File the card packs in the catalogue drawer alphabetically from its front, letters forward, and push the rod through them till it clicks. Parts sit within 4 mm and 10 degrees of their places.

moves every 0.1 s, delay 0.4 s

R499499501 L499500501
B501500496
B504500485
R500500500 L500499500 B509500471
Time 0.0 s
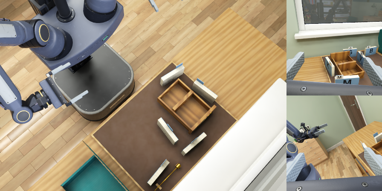C570 R444751358581507559552540424110e371687366 L533760444543507410410507457110e489680502

B513500457
B516499444
B519499434
B521499426
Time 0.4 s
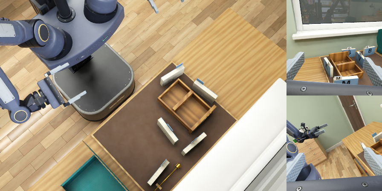C570 R442751357582507556550540423110e370687367 L533760440541507409409507460110e491680500

B522499425
B522499422
B521499427
B519499434
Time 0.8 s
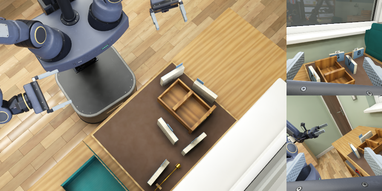C570 R430751348591507542536540416110e361687370 L534760416525507404403507475110e501680483

B517499441
B514499453
B510500466
B505500481
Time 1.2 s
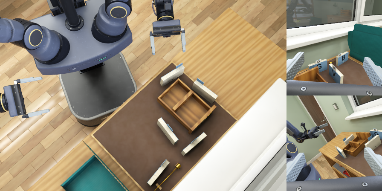C570 R412751341597507521517540410110e350687377 L529760384504507400400507497110e511680458

hold
hold
hold
hold
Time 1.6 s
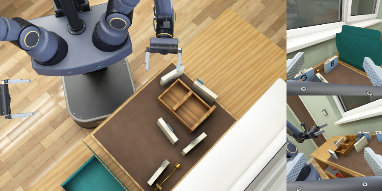C570 R402751338599507509506540408110e344687382 L522760367491507401401507509110e514680439

L500502497501501500460
L501504492502502500460
L503509484505504500460
L504514476507505500500
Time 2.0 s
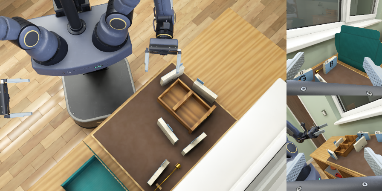C570 R401751338599507509505540408110e343687383 L522760367491507401401507510110e514680438

L504520466510508499460
L505524458513510499460
L507527453514511498460
L508530450515511497467
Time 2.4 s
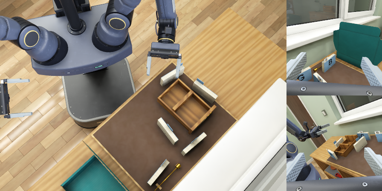C570 R401751338599507509505540408110e343687383 L523763362487512402401507514095e516681438

L508531448516512496500
L508530447516513495500
L509531447515513494500
L510531448515512494500
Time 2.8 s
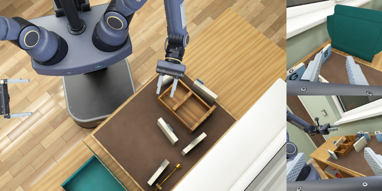C570 R401751338599507509505540408110e343687383 L525773344473529408404505529037e525686432

L510530449515512493500
L509530450515513492500
L506530452513512492500
L503529458510510493500
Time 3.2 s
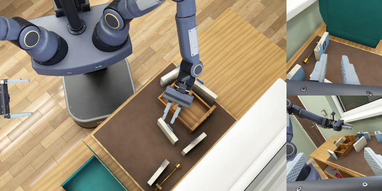C570 R401751338599507509505540408110e343687383 L529787321460550423412503547026e536695417

L498526467507506495500
L493523476504503497500
L492517486
L494511493
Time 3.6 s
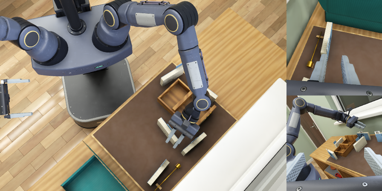C570 R401751338599507509505540408110e343687383 L532799300454568442422500562026e535707392

hold
hold
L500499501
hold
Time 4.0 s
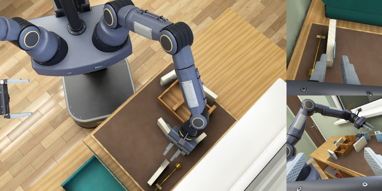C570 R401751338599507509505540408110e343687383 L529808291454572448425500566026e532717379

hold
hold
L500499502
hold
L500498502
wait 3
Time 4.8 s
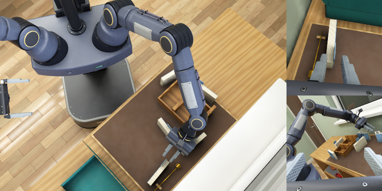C570 R401751338599507509505540408110e343687383 L529809291455572448424500566026e532718378

L498502499
L496504497
L494507495
L493509493
L493511493
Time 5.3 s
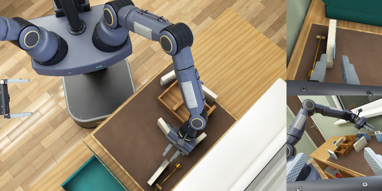C570 R401751338599507509505540408110e343687383 L529808291455572448424500566026e532718379

L493510493
L494508494
L495506496500500500474
hold
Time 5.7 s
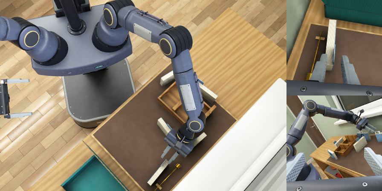C570 R401751338599507509505540408110e343687383 L527811289454572448424500566026e531720377

hold
hold
hold
hold
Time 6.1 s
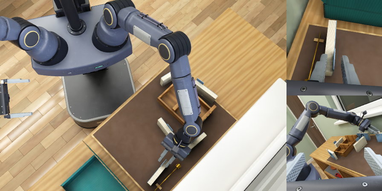C570 R401751338599507509505540408110e343687383 L524815286454572448425500566026e531723374

hold
L500494501
L500487501
L500474501
L500463501
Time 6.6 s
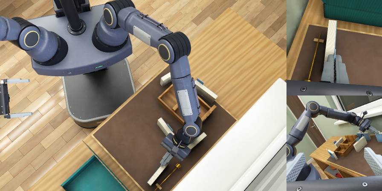C570 R401751338599507509505540408110e343687383 L524816286454572448425500566002e531723374

L499452501
L500447502499498500500
L501449506499491501500
L503460513500482501500
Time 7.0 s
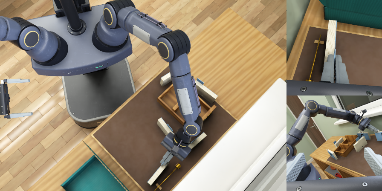C570 R401751338599507509505540408110e343687383 L524811286455572448424500565002e530720375

L504477518500474500500
L506490522500468500500
L507499525500466500500
L508500527500465500500
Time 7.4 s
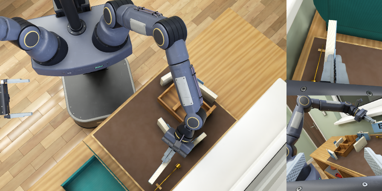C570 R401751338599507509505540408110e343687383 L524791287457572445421500561002e525707381

L507500527500466500500
L507499528500465500500
L508499527500465500500
L509499526500466500500
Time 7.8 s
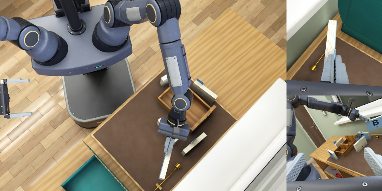C570 R401751338599507509505540408110e343687383 L527785295484572432403500523002e519693393

L512499525500466500500
L514498524500465499500e460496488
L516499521500465499500
L517499520500465499500
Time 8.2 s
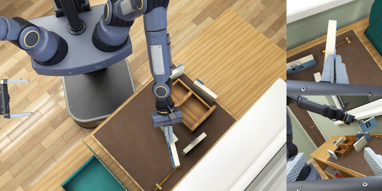C570 R401751338599507509505540408110e343687383 L530785306518572433404500474002e509686398

L518499517500466500500
L519499516500465500500
L522499514500466500500
L523499513500465500500
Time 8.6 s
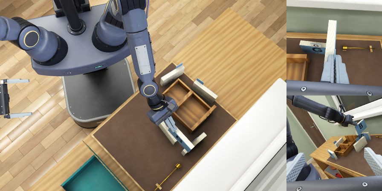C570 R401751338599507509505540408110e343687383 L535785316548572450428500430002e493683394

L523499512500466500500
L523500512500465499500
L522500511500466499500
L522499510500466499500
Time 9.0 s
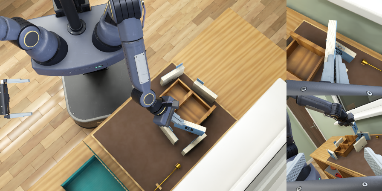C570 R401751338599507509505540408110e343687383 L543785322566572480471500404002e491686387

L522499511500465500500
L520501510500467500500
L516507508500473499500
L512514506500480499500e518528484
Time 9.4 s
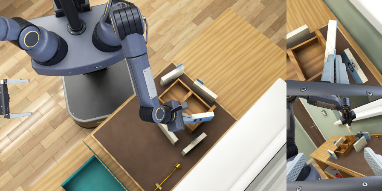C570 R401751338599507509505540408110e343687383 L552785327568572514520500402002e493694377

L507516504500489499500e515520490
L503513503500496499500e507512494
L500507502
hold
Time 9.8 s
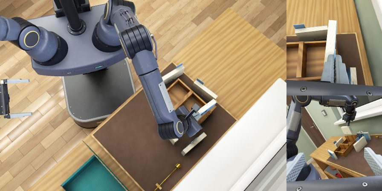C570 R401751338599507509505540408110e343687383 L560786330554572543562501421002e499706368

hold
L500504501
L501510501
L501516501e507509496
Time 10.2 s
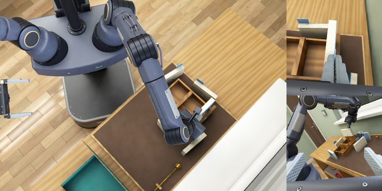C570 R401751338599507509505540408110e343687383 L562792331550572548570500428002e503712365

L500519500e510511497
L499521501
L500521501
L500521501
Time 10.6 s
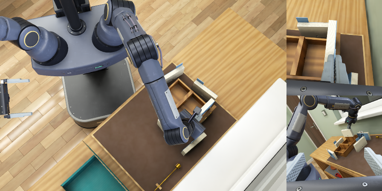C570 R401751338599507509505540408110e343687383 L562794331550572548569500428002e503713364

L500521501
L500518500
L501515499
L501512500
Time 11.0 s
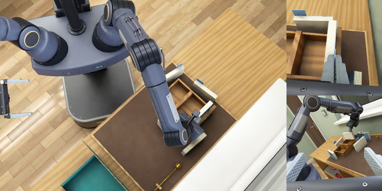C570 R401751338599507509505540408110e343687383 L562803331550572548569500428002e506717363

L501509500
L501505500
hold
hold
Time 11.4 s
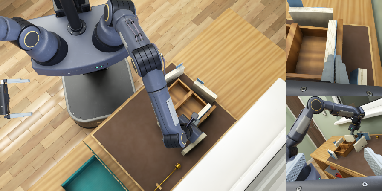C570 R401751338599507509505540408110e343687383 L562811331550572548569500428002e507722360

L500500501500500500510
hold
hold
hold
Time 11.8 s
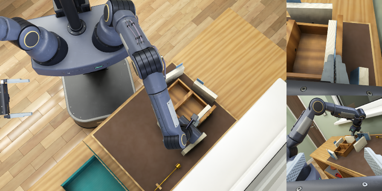C570 R401751338599507509505540408110e343687383 L563814330550572548569500428002e507724360

L500498501
L498495499
L494491496
L489484491
L485478485500500500514
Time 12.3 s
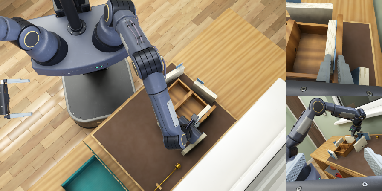C570 R401751338599507509505540408110e343687383 L563814330550572548569500428011e507725359

L481475476499501500500
L479477468500502500500
L482486460500503500500
L485495454500505500500
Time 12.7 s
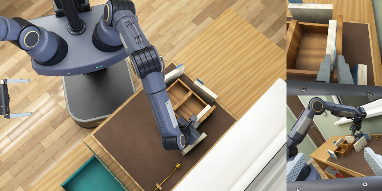C570 R401751338599507509505540408110e343687383 L560811328550572548569500428012e506723360

L495507464500505500500
L505517481500504500500
L511519497
L509513504
